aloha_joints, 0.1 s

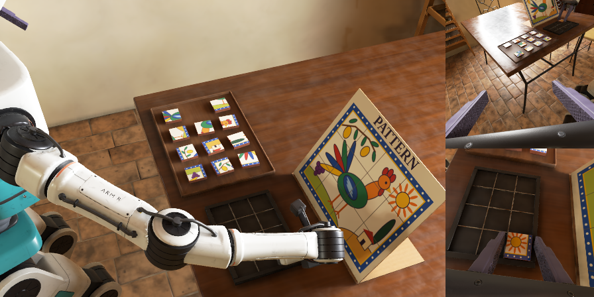R joints 57 69 -69 41 -56 81 -104, 457 -555 32, 22 51 -83, 92 -39 0, 58. L joints -42 39 74 128 -61 92 -51, 274 363 237, 52 -66 -55, -79 -61 -2, 128. Torso joints 315. Camera -107 -948 1066, 47 51 -72, 74 -67 0
[-0.734, 0.685, 1.293, 2.228, -1.064, 1.599, -0.884, 1.00, 0.995, 1.208, -1.211, 0.720, -0.970, 1.417, -1.824, 0.45, 0.315]

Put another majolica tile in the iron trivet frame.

[-0.734, 0.684, 1.294, 2.227, -1.063, 1.601, -0.885, 1.00, 1.006, 1.241, -1.208, 0.783, -0.975, 1.410, -1.777, 0.52, 0.315]
